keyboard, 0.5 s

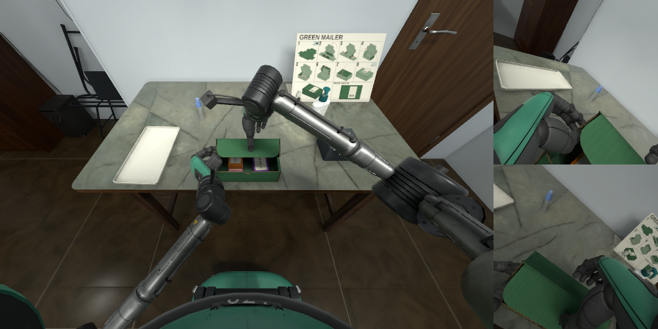R 10 362 378, 0 100 -8, -2 8 100, 65, tips 15 6 124, 21 87 125, 4 87 125, -13 87 121, -28 90 109. L -99 411 363, 35 36 86, 93 1 -38, 0, tips 17 -39 124, 26 -53 125, 6 -52 126, -10 -43 56, -22 -41 51. Base. Head 0 45. Camera 1282, 0 79 61, 100 0 0

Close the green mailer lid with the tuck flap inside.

R> f4 s2 L> d1 w1 z4 thumb -1 33 16 index 5 -19 6 middle 2 -18 9
